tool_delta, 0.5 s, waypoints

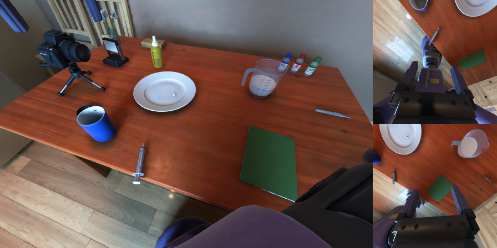R 217 42 340, -18 96 22, 92 8 39, 68. L -149 49 199, 0 100 0, 89 0 45, 68. Camera 1164, 0 79 61, 100 0 0

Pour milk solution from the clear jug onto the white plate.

R480650586506544498500 L500499500500500500500
